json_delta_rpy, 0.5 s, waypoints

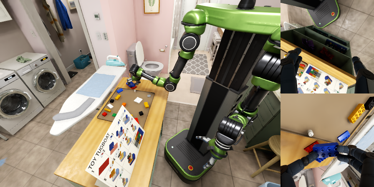R 325 -652 96, 28 -46 -84, 90 -18 40, 44, tips 0 -31 129, 12 30 131, -12 30 131. L 360 211 164, 4 -40 -92, 56 77 -31, 126, tips 0 75 145, 12 -74 147, -12 -74 147. Base. Camera 787 325 880, -37 -66 -65, -84 54 -6

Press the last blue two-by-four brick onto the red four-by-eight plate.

{"right": {"position": {"x": -41.2, "y": -42.5, "z": -42.0}, "rotation": {"roll": 28.0, "pitch": 16.7, "yaw": 23.7}, "grip": 0.23, "thumb": {"thumb_x": 0.0, "thumb_y": 16.0, "thumb_z": -7.0}, "index": {"index_x": 0.0, "index_y": -11.0, "index_z": -4.0}, "middle": {"middle_x": 0.0, "middle_y": -11.0, "middle_z": -4.0}}, "left": {"position": {"x": 0.1, "y": -0.1, "z": 0.0}, "rotation": {"roll": 0.0, "pitch": 0.1, "yaw": 0.2}}, "base": {"forward": -0.4, "left": -0.3, "turn_left": 0.0}}
